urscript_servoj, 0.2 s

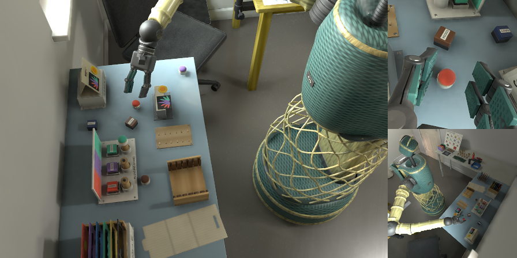R joints 105 52 64 104 108 27 -16, 830 -138 76, 40 63 -67, 84 -54 0, 51. Torso joints 537. Camera 763 769 1240, -9 -51 -85, -98 18 -1
servoj([1.8348, 0.9061, 1.1114, 1.8229, 1.8888, 0.4636, -0.2816])
rq_move(140)
set_torso([0.537])

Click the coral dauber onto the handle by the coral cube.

servoj([1.8278, 0.8972, 1.1089, 1.8169, 1.8843, 0.4551, -0.2788])
